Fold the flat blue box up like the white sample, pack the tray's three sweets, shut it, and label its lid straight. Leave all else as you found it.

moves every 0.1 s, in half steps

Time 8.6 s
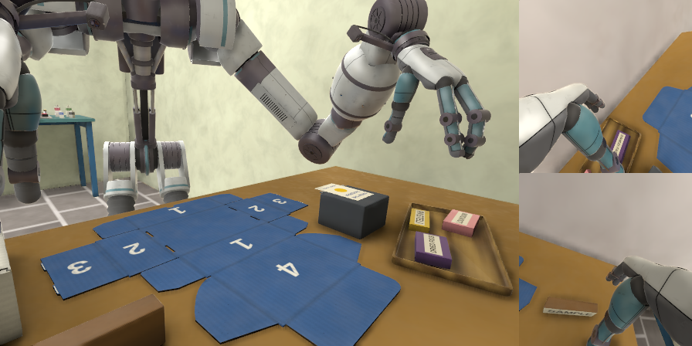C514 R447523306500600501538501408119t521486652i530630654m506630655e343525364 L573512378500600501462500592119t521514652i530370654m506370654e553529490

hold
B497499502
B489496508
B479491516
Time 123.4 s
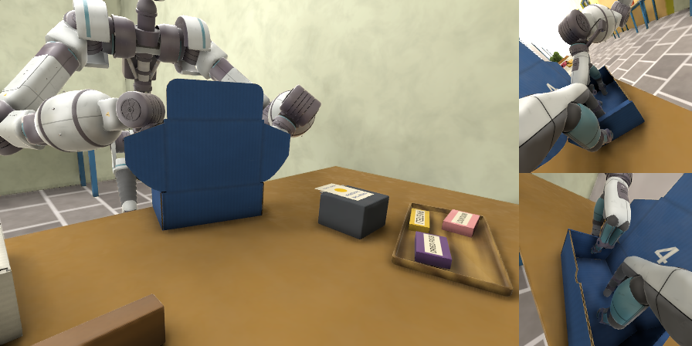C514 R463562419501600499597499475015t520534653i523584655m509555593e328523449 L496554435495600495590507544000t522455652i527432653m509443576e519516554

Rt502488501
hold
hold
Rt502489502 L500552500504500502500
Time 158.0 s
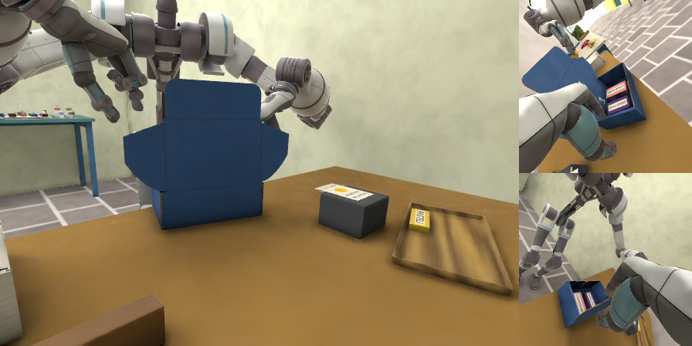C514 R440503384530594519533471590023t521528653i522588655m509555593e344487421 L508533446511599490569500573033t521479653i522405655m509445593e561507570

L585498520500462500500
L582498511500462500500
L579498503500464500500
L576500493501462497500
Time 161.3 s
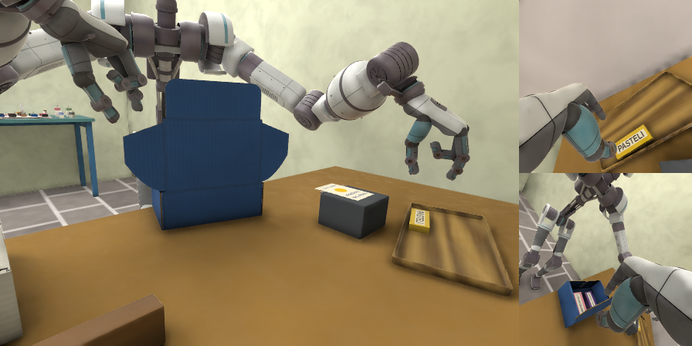C514 R440503384529594519533471590023t521528653i522588655m509555593e344487421 L602532412508599514413500549033t521479653i522405655m509445593e552505527

hold
hold
hold
L501518497
L501540497
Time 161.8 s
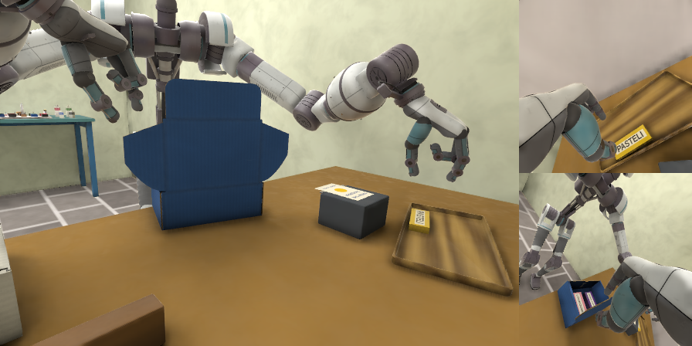C514 R440503384529594519533471590023t521528653i522588655m509555593e344487421 L601535412508599514413500549033t521479653i522405655m509445593e551505527

L499566498
L501574497
L501574497e491520508
L499568498
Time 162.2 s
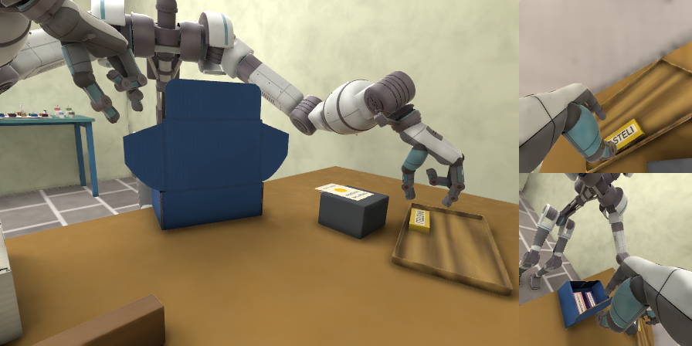C514 R440503384529594519533471590023t521528653i522588655m509555593e344487421 L601550411507599514413499549033t521479653i522405655m509445593e549510528

L500556500
L499544498
L500528500
L499518498
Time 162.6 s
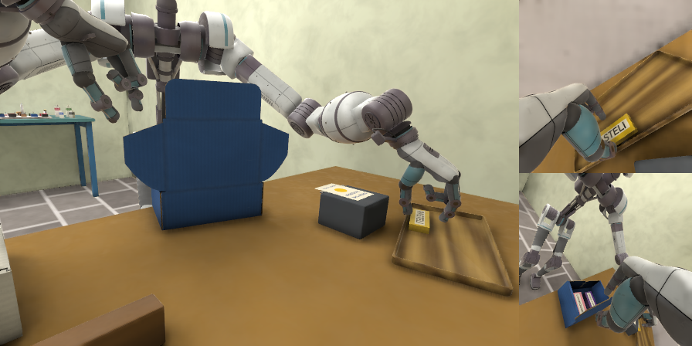C514 R440503384529594519533471590023t521528653i522588655m509555593e344487421 L601558411508599514413500549033t521479653i522405655m509445593e547513528

L500508500
hold
hold
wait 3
L501500502
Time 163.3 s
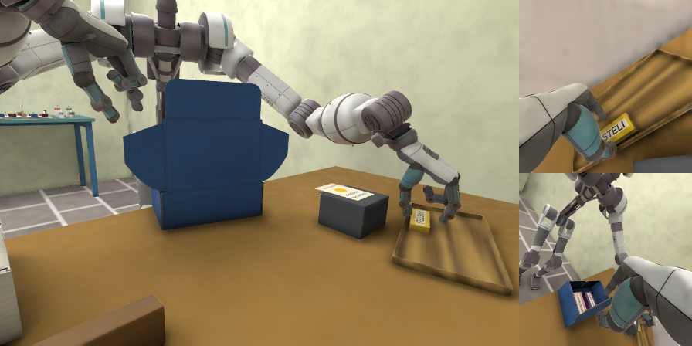C514 R440503384529594519533471590023t521528653i522588655m509555593e344487421 L601558411508599514413500549033t521479653i522405655m509445593e547513528

hold
hold
hold
L507498496
L515498493
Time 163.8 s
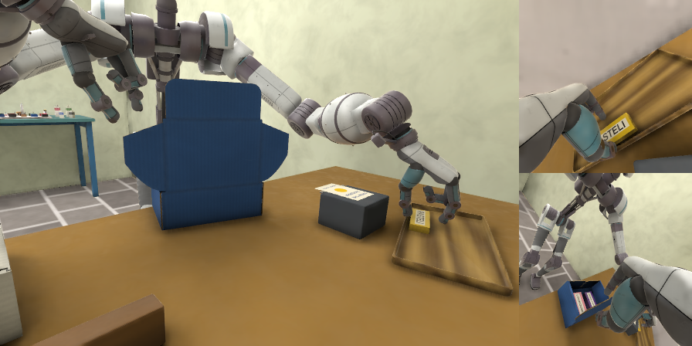C514 R440503384529594519533471590023t521528653i522588655m509555593e344487421 L602558411508599514413500549034t521480653i522405655m509445593e547513528

L518500491
L515502491
L515502491
L515500491t501498500
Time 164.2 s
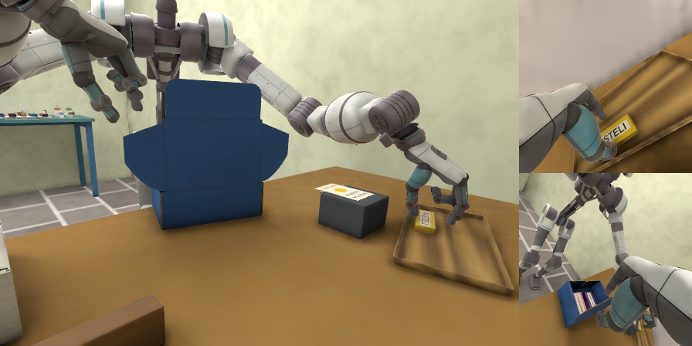C514 R440503384529594519533471590023t521528653i522588655m509555593e344487421 L605558409507599514413499549035t521480653i522405655m509445593e547511525

L511502495
hold
hold
L500500500
hold
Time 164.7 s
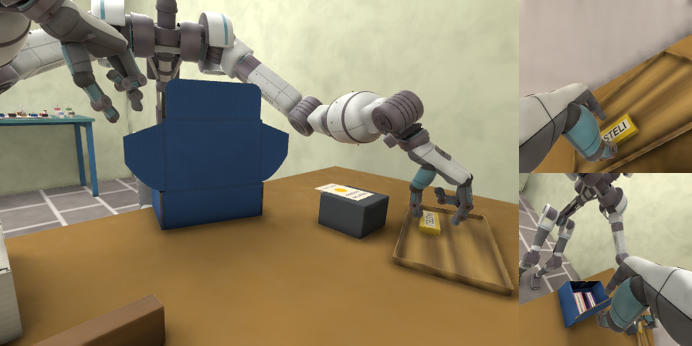C514 R440503384529594519533471590023t521528653i522588655m509555593e344487421 L606558408507599514413500549034t521479653i522405655m509445593e547510524

L498500501
L497500502
L493500504t501499500
L493502504
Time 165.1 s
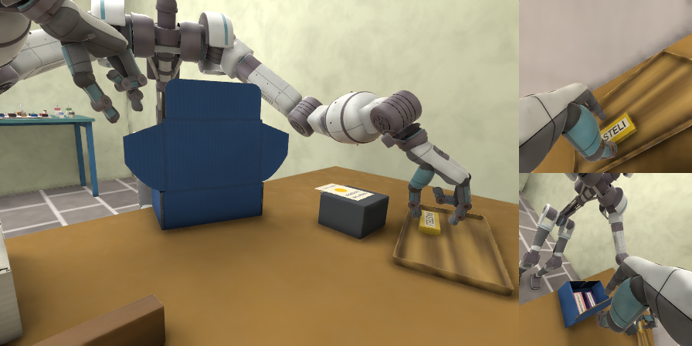C514 R440503384529594519533471590023t521528653i522588655m509555593e344487421 L605558409508599514413500549033t522479653i522405655m509445593e547511525

L495506503t500500501
L498510501t500499500i500501500
L500512500t499495500i500505500
L500512500t500492499i501508500
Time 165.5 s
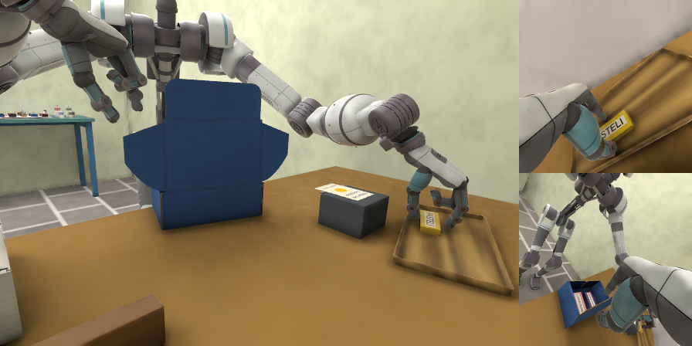C514 R440503384529594519533471590023t521528653i522588655m509555593e344487421 L605560409508599514413500549029t522476653i522408655m509445593e546512526

L498506501t499500500i501510500
Lt500499500i500501500
L497500502t500495499i500503499m500500498
L498500504t501489499i501506499m500501496
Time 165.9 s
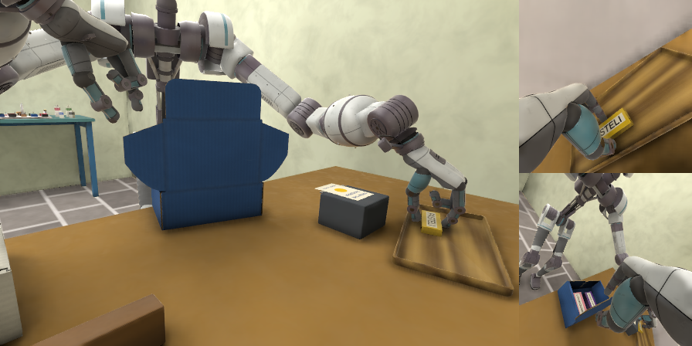C514 R440503384529594519533471590023t521528653i522588655m509555593e344487421 L605561410508599514413500549022t522472653i522414654m509445592e546512526

Lt501490499i501508499
L499498503t500492499i501508499m500500496
Lt500491498i501509498m500500496
L499500503m500500496
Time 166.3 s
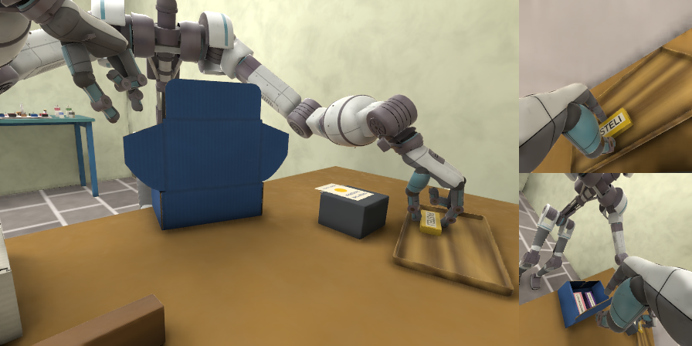C514 R440503384529594519533471590023t521528653i522588655m509555593e344487421 L604560410508599514413500549019t521470653i523415654m509446586e546513527

L498500501i501509498m500500496
Lm500500496
hold
Lm500500496
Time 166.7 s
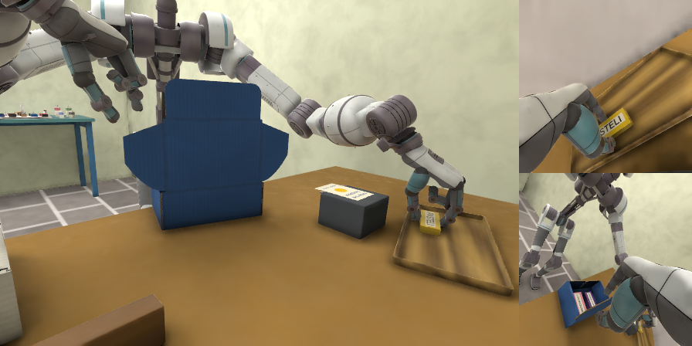C514 R440503384529594519533471590023t521528653i522588655m509555593e344487421 L604560410508599514413500549019t521470653i523415654m509446582e546513527

L500498500
L500486500
L500470500m500498499
L500442500
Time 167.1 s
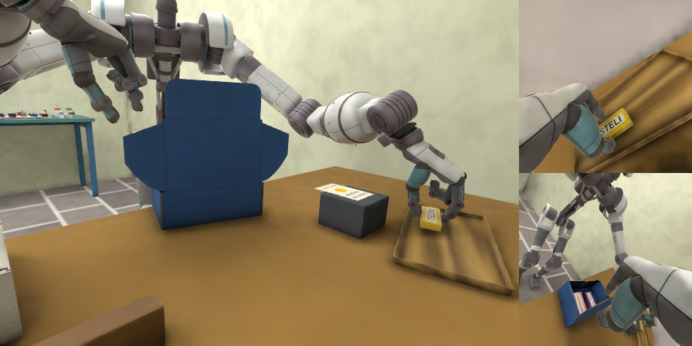C514 R440503384529594519533471590023t521528653i522588655m509555593e344487421 L604557410508599514413500549020t521470653i523415654m509445579e547512527

L498422501500502500500e520474502
L497412502500504500500e522470505
L490420506500506500500e519476507
L479434511501510502500e518486517
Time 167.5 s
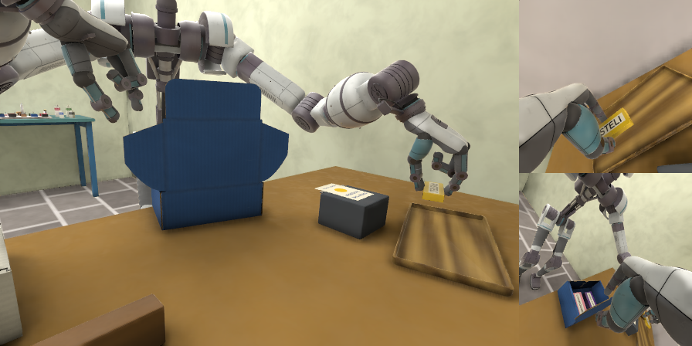C514 R440503384530594519533471590023t521528653i522588655m509555593e344487421 L603540411509599513414501552020t521470653i523415654m509444579e551507528

L470448516501518502500e518494529
L457466522500526500500e517504543
L447478528500530500500e517508558
L435492535501534502500
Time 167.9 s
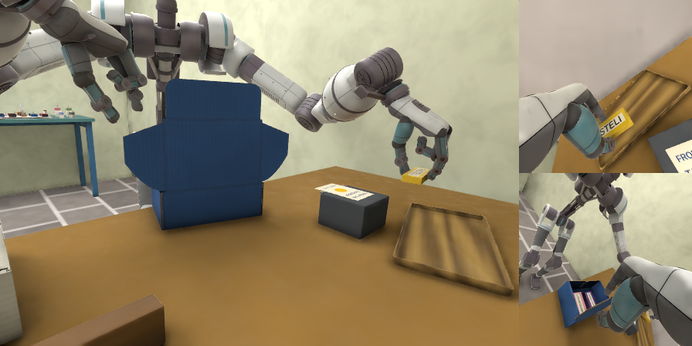C514 R440503384530594519533471590023t521528653i522588655m509555593e344487421 L593533416512599512425501567020t521470653i523415654m509444579e554507537

L433496536501538502500
L432500538499540503500
L430502536499540503500
L432502538501540502500
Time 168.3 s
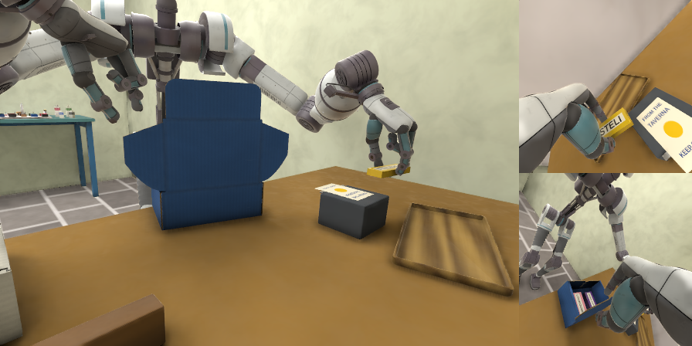C514 R440503384530594519533471590023t521528653i522588655m509555593e344487421 L579533423514599508447501585020t521470653i523415654m509444579e557509551

L432500538501540502500
L430500536501540502500
L430500536500538504500
L432500538500538504500
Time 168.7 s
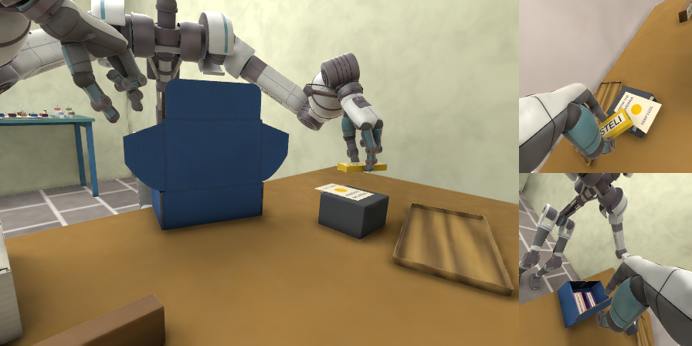C514 R440503384530594519533471590023t521528653i522588655m509555593e344487421 L565533431516599504472500596020t521470653i523415654m509444579e560509562

L432502538499540503500
L432502538501540502500
L432500538501540502500
L430498536501540502500e514478541
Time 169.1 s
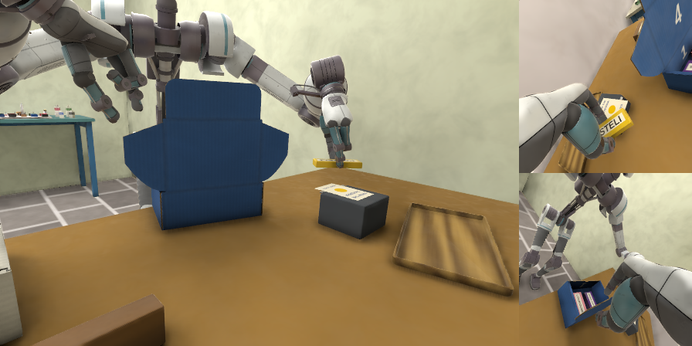C514 R440503384530594519533471590023t521528653i522588655m509555593e344487421 L551533438517599500500500600020t521470653i523415654m509444579e562506572

L432500538501538502500
L433500536499538503500
L432502535499540503500
L430502531501540502500
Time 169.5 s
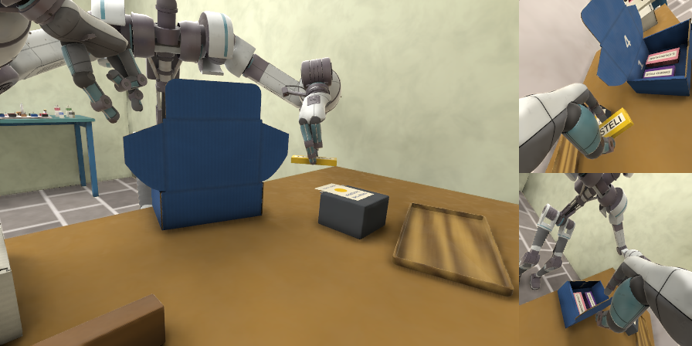C514 R440503384530594519533471590023t521528653i522588655m509555593e344487421 L537533446516599495528500596020t521470653i523415654m509444579e564502580

L426500525501538502500
L424500514501536502500
L422502506502534503500
L418502497501534502500
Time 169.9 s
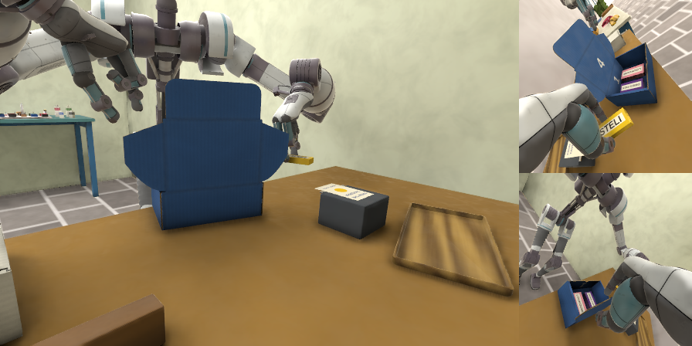C514 R440503384529594519533471590023t521528653i522588655m509555593e344487421 L521533449514599492551500586020t521470653i523415654m509444579e564502579

L415502489501532502500
L413502481501530502500
L410500473501530502500
L407502463501528502500
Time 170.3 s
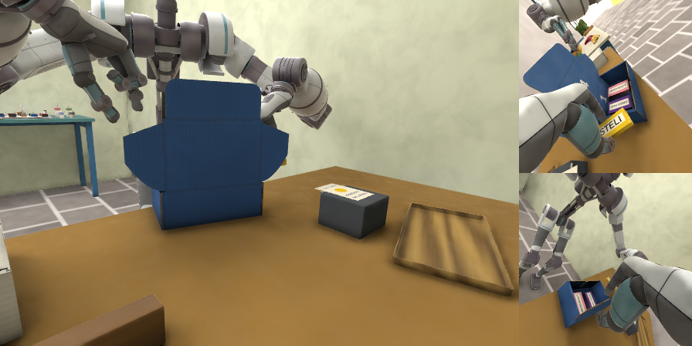C514 R440503384529594519533471590023t521528653i522588655m509555593e344487421 L503533444512599490568500573020t521470653i523415654m509444579e561508568

L404502456500526500500
L402502452500526500500
L403502449498526501500
L402502448498526501500t502491499
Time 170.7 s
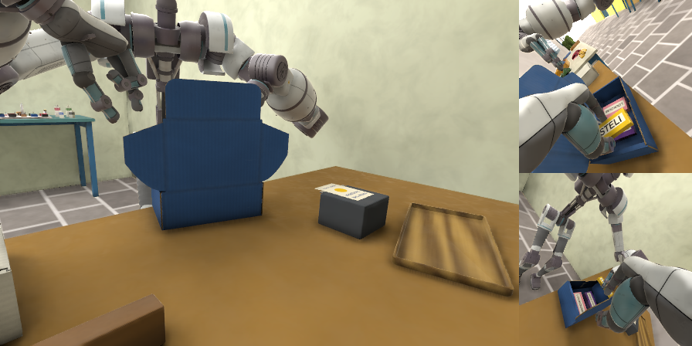C514 R440503384529594519533471590023t521528653i522588655m509555593e344487421 L483534434510599487581500559020t521470653i523415654m509444579e553515549

L402504448500524500500
L408506451500522500500
L418514452501520502500
L444532455499514503500
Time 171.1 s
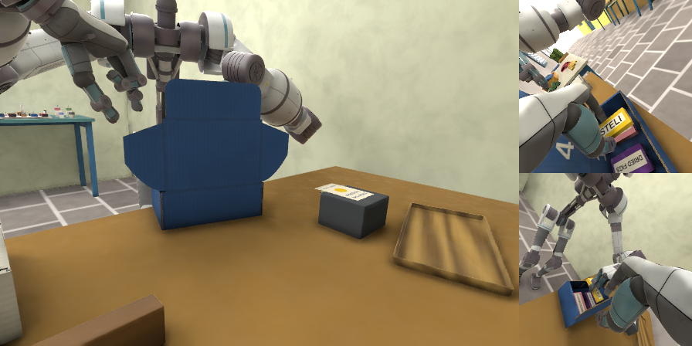C514 R440503384529594519533471590023t521528653i522588655m509555593e344487421 L465536424507599487589500546021t522470653i523415654m509444579e543519531

L468548459498508501500
L488562470
L496564479
L501560490
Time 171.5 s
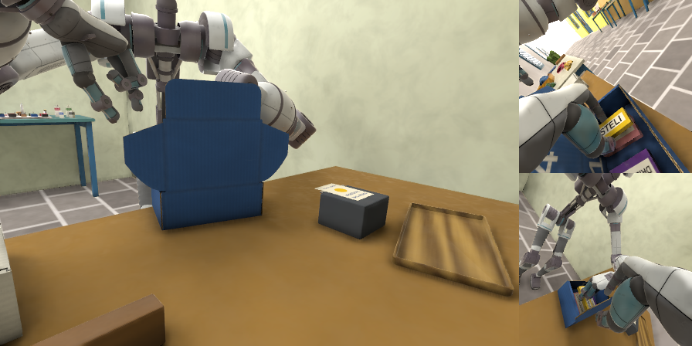C514 R440503384529594519533471590023t521528653i522588655m509555593e344487421 L462547418507599486590500544021t522470653i523415654m509444579e537523527

L501550494
L502534496
L502522499
L501510502
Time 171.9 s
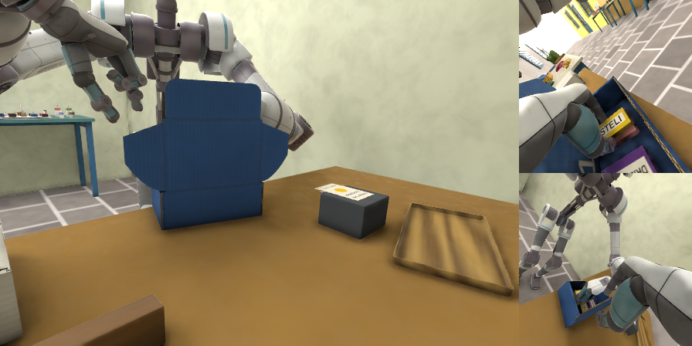C514 R440503384529594519533471590023t521528653i522588655m509555593e344487421 L463555417507599486590500544021t522470653i523415654m509444579e536525529

hold
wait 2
Lt500495499i501505499
Lt501500500i500501500
Lt500501500i500499500
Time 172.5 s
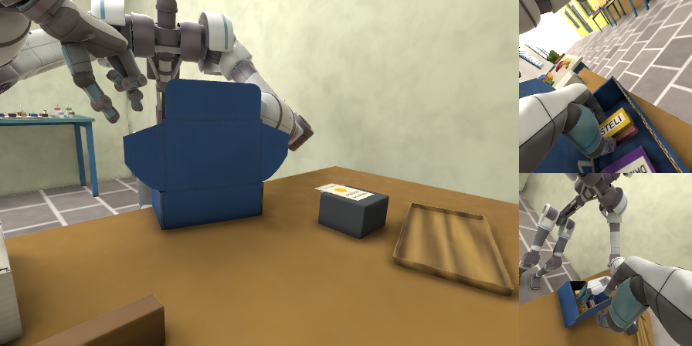C514 R440503384529594519533471590023t521528653i522588655m509555593e344487421 L462556417507599486590500544021t522471653i523414654m509444579e536525529

Lt500501500
Lt500501500i500499500
Lt500501500i500499500
Lt500505500i499495500m500500501
Lt500506500i499494500m500501506
Lm500502509
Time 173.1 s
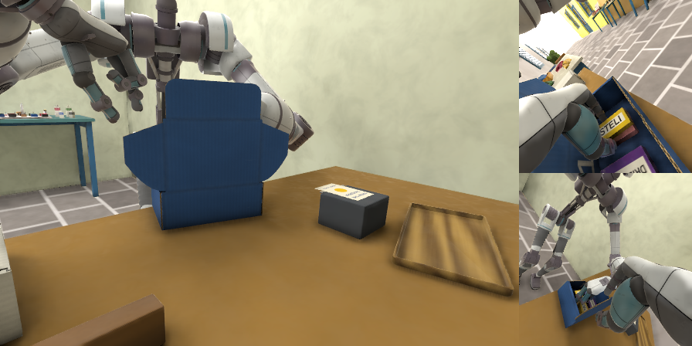C514 R440503384529594519533471590023t521528653i522588655m509555593e344487421 L462556417507599486590500544029t522476653i522408655m509444581e536525529

Lm500502509
Lt499500500m500500507
Lm500500505
hold
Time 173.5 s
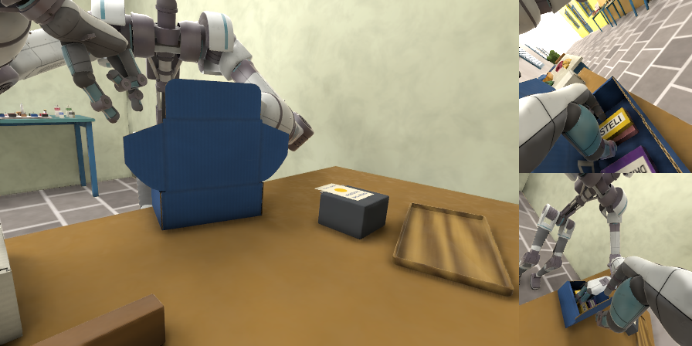C514 R440503384529594519533471590023t521528653i522588655m509555593e344487421 L462556417507599486590500544031t521478653i521406655m509446591e536525529

hold
L500498500
L500492500
L499474503
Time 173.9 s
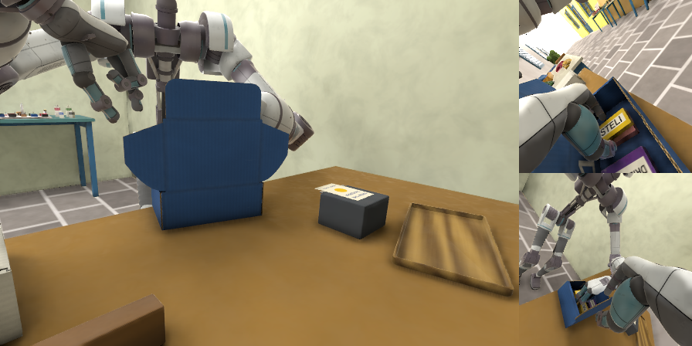C514 R440503384529594519533471590023t521528653i522588655m509555593e344487421 L462554417507599486590500544031t521478653i521406655m509446592e536525529

L498448508
L502424518500502500500
L506410529
L522410536501506502500t500496500i500503500
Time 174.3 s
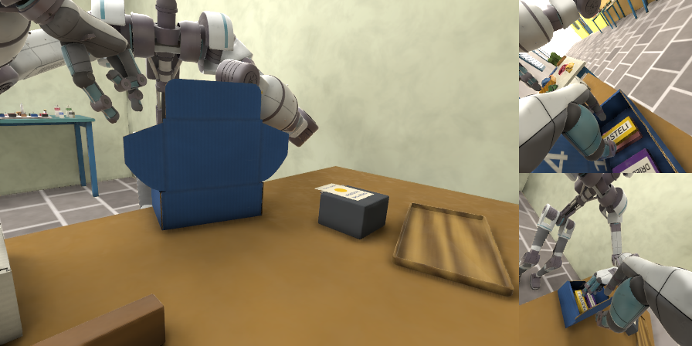C514 R440503384530594519533471590023t521528653i522588655m509555593e344487421 L463539422507599485590500543031t521477653i521406655m509446592e539521528

L541414540500514507500t500495500i500505500
L564420538499522510500i501505500
L577424537499526510500t501493499i501507499m500500499
L582428534499528510500t500499500i500501500m500499501
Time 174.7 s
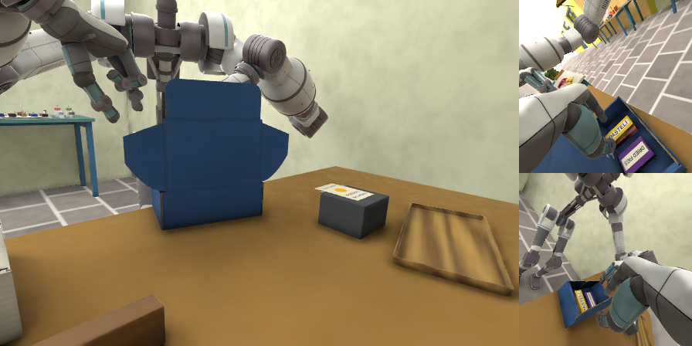C514 R440503384530594519533471590023t521528653i522588655m509555593e344487421 L476522430499599483596506529020t522470653i523413654m509446592e549513533

L584432530498530513500t500495499i500505499m500499500
L585438520498530513500t500502500i500498500m500500501
L586444510498532513500
L588454498498532513500
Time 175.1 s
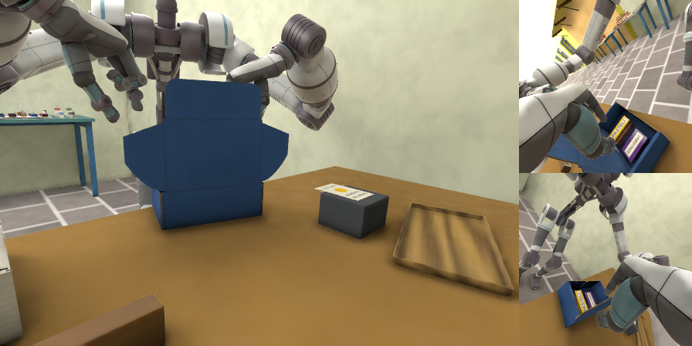C514 R440503384530594519533471590023t521528653i522588655m509555593e344487421 L490511433488598483598514510021t522471653i523413654m509446593e555506537

L592462485498534513500
L594468473498536513500
L594476461498536513500
L584482457497534511500e496454437
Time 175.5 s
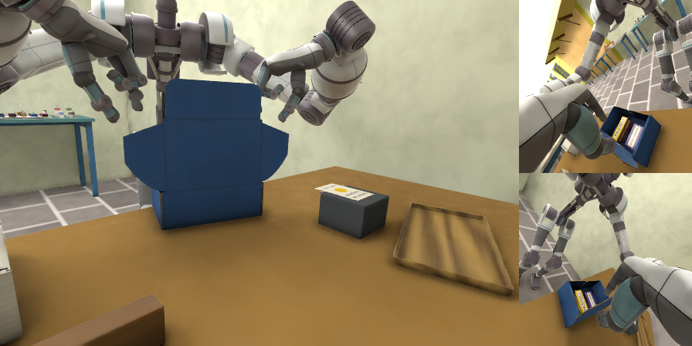C514 R440503384529594519533471590023t521528653i522588655m509555593e344487421 L511503428472595486595525482023t522472653i523412654m509446593e555501529

L572488460498528508500e508438448
L550492474499518506500e512442467
L523498488e508468483
L505498497499502498500
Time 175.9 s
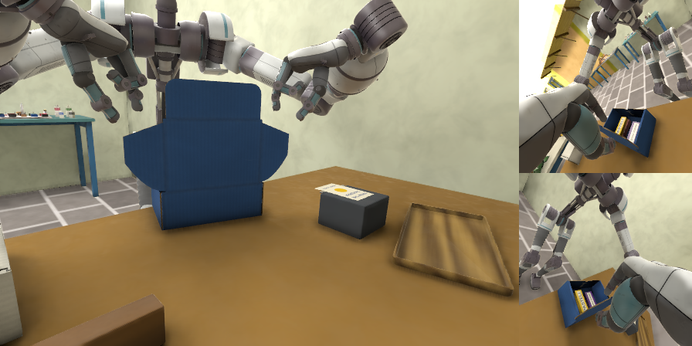C514 R440503384529594519533471590023t521528653i522588655m509555593e344487421 L519502423467594489591529472023t522472653i523412654m509446593e557491522

hold
hold
hold
R506514506e493494500 L494516499
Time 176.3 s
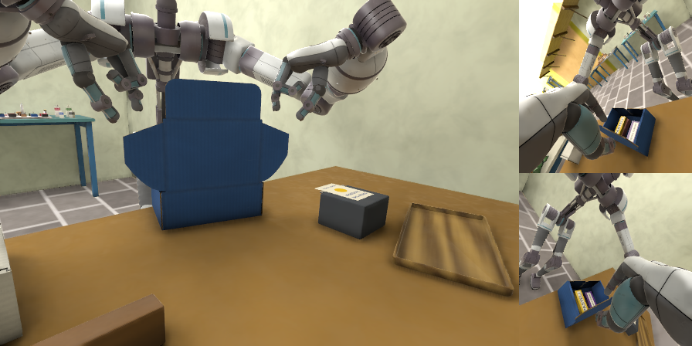C514 R440503384530594519533471590023t521528653i522588655m509555593e344487421 L519502423468594488592528471023t522472653i523412654m509446593e557491522

R512530512e486492499 L489532497
R514544515498500501500e488502503 L483546496
R516548514 L482550494
R517544513500502500500 L483548496
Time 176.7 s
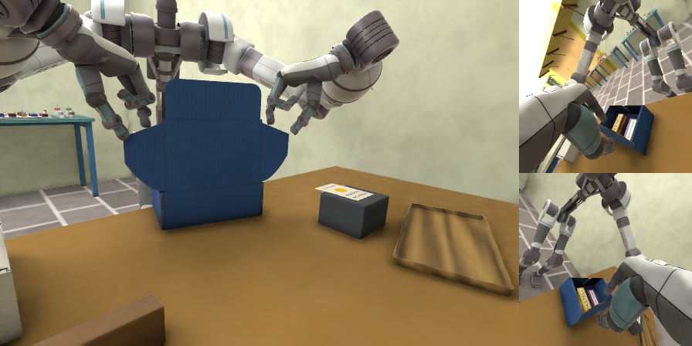C514 R443512387529594519533472590023t521528653i522588655m509555593e342488421 L515511423468594488592528471023t522472653i523412654m509446593e555494522

R514540510500506500500t500502500i500498500 L488540496502496499500t500499500
R509526506504516502500t500503500i500496499m500499499 L492526498506484501500i500499500
R504512502508524505500t500501500i500498500m499499500 L494512499508474505500t500496500i500502500m500500498
R501504502510532505500i500499500 L498504501509468504500t500499500i500499500m499500500
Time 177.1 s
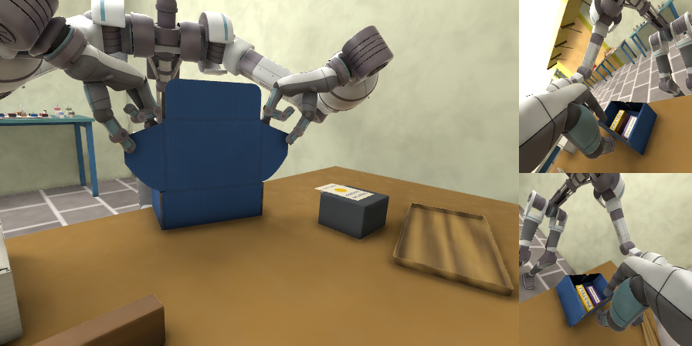C514 R445517388529594519543470585020t522530653i522585654m509554593e341492423 L514516422468594489594530481021t522470653i523412654m509446593e555498525

R499500503509536506500t500503500i500496500m500500499 L499502503512466504500t500498500i500503500
R495500503509536506500t500500501i500499500m500501500e452504513 L500498504514464503500m500500501
R496500505510536508500t500500501i500499500 L499500506513464502500
R497500507508536509500t500501500m500500501 L497498507512464500500i499499500e518500545
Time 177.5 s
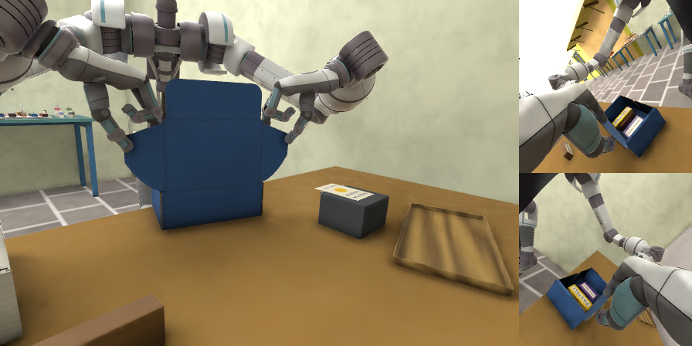C514 R444517389527595518567468567019t521530654i523584655m508555593e332493426 L513516423470595489594531511019t522469653i523414654m509446593e557500533

R496500509508536509500t500503500i500499500 L495500508512464500500t500495499i500503499m500500498
R495500510506534510500t501506499i501496499m500500499 L495500510512466500500t501491498i501508499m500501496
R496500512505532509500t501510498i501492498m500500496 L494498509510468501500t501489498i501510498
R497500511504526507500t502513497i502488497 L494498509509474499500t502490498m500500496
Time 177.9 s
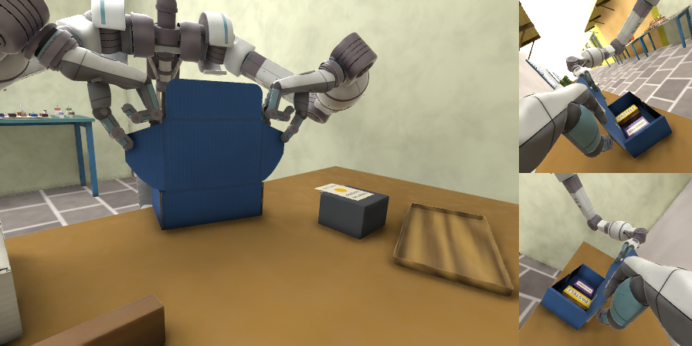C514 R443517391524596516583471548013t520534653i524581654m509554590e324493428 L512516425473596491589529536011t519464652i523418654m509447589e560500541

R497498511503522505500m500500496 L494498509508480498500t503491499i501508499m500500496
R498498508501516506500m500500496 L495498508505486497500t503492499m500500496
R498498508500510504500i500493499m500500496 L495500508503490498500i501507499m500500496
R499498506499506506500t503507499m500500496 L495500508503492498500t503492498i501508498m500500496
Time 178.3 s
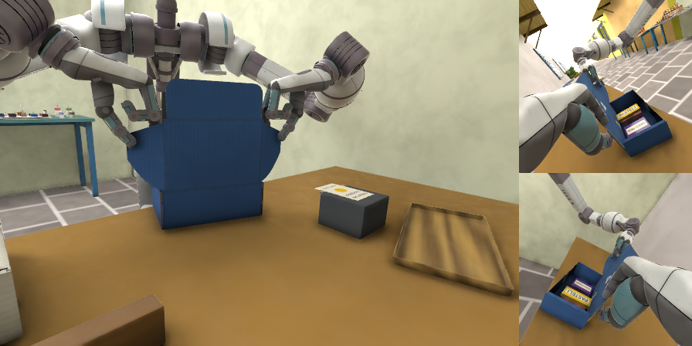C514 R443517392522597514588474540007t519538652i524577654m509555585e320493430 L511516426476597492586525544007t520461652i524421654m509446584e562499545

R498498508t503508499i500493499m500500496 L494500506503494498500t503491498m500500496
R498498508498504504500t503509498i501493498m500500496 L494498506502496496500
R498500508498504504500t503510498i501492498m500500496 L494498506502496496500i500507499m500499498
R499498510498504504500 L491498505502496496500m500499498
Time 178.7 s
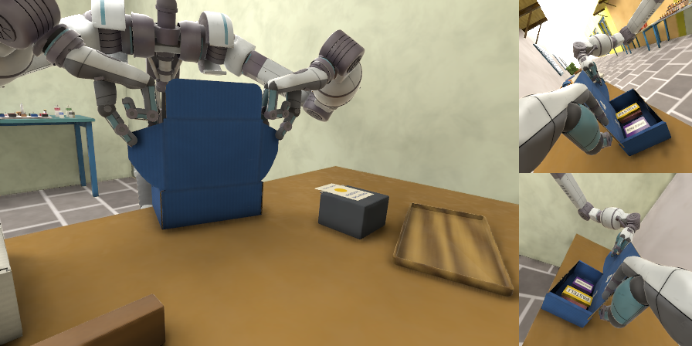C514 R443517394519597512590478539003t519541652i524574653m509555580e318492430 L510516427478597493585522548004t520459652i524423654m509446580e563498546

R500498512499504503500m500501498 L490500506500498496500t503492498m500498498
R501498513497504502500i501494498e488490500 L488498507500498496500t503491498i501507498
R501498513497502502500t503508498m500501499 L488498507500498496500
R502498515497502502500i500494499 L485498507500498496500
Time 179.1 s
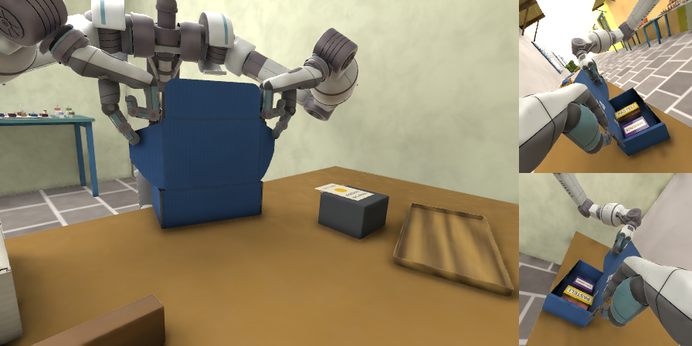C514 R443516396517598510591480537001t519542652i525572653m509556579e316490430 L508515429482598493585520548001t520457652i524426653m509444578e563497547

R506500517497502502500i500495499 L483500506500498496500i501505499e504492507
R510500520496502500500t503508498 L480500505498498497500
R514498522493500500500t503509498i501496499 L477498505497498495500t502493498
R516500526493500500500 L472502503497500495500i500503499
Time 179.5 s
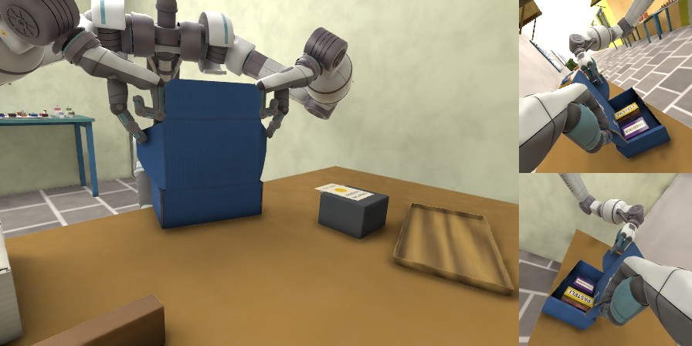C514 R445517400516598506591483538000t521545651i525568652m509556579e316490431 L504516430485599491585517549000t521455651i525430652m509444578e564496548

R519500526493502500500 L469500500494500494500
R520502525492502498500i500497499 L466500498494498494500t501494499
R522502524490502499500t500506499 L465502496493498493500i500501500
R520502521492502498500i500497499 L469502496494498494500
